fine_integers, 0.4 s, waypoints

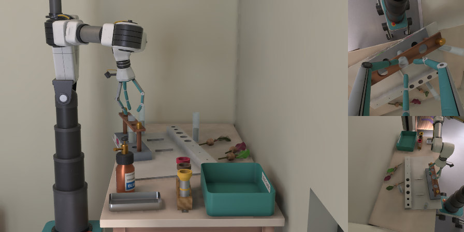R 301 -66 193, 13 16 -98, 66 72 20, 49, tips 0 -31 199, 27 16 199, -27 16 199. Base. Camera 442 -2296 705, 2 97 -24, 100 -2 0
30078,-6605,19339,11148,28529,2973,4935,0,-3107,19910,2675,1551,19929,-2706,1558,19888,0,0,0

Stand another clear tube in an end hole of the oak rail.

33149,10401,20566,17268,24887,5272,5074,0,-3137,19935,2746,1573,19975,-2744,1548,19908,-5,7,-2
